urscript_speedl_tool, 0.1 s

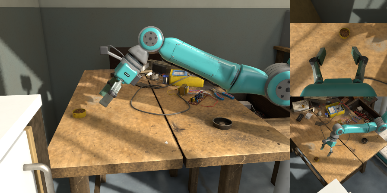R -131 266 703, -65 75 -12, -18 0 98, 75. Camera 1092, 0 35 94, 100 0 0

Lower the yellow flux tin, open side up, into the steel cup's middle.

speedl(in_tool([0.096, 0.069, 0.138, 0.00, 0.00, 0.00]), a=5)
rq_move(54)
